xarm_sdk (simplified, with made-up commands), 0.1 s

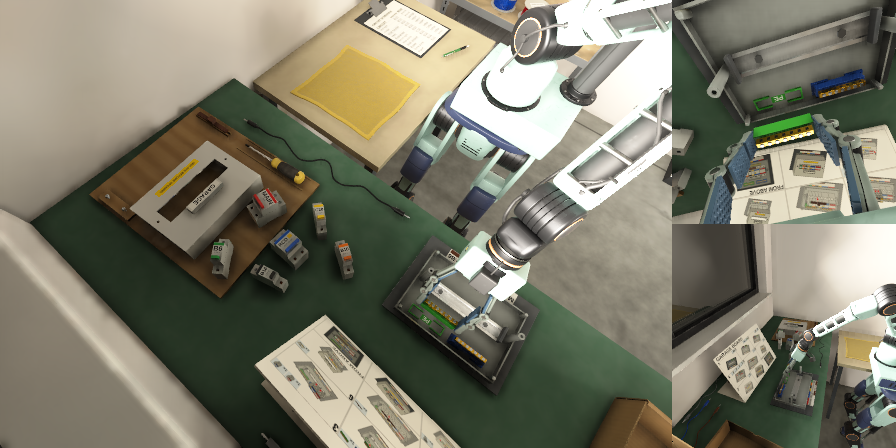R 580 168 109, 42 0 -91, 0 100 0, 79. Base. Camera 830 46 755, -36 -23 -91, -63 77 6
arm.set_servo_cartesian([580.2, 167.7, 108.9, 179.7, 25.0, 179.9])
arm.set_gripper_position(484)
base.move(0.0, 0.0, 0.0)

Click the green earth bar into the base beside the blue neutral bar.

arm.set_servo_cartesian([580.2, 167.7, 76.9, 179.5, 25.0, 179.9])
arm.set_gripper_position(428)
base.move(0.1, 0.2, 0.0)
